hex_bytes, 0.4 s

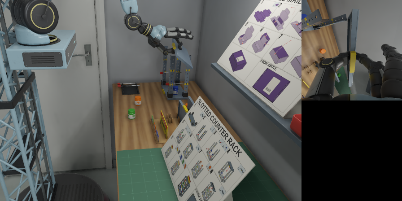R 153 350 1298, 85 51 14, 52 -84 -13, 0, tips 0 -9 175, 30 94 176, 0 10 175, -30 95 176. Base. Camera 1509, 1 45 89, 100 -3 0

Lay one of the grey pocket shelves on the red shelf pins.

C797D68305A975B6E8FFF800800800800800800800800800800800800800800800
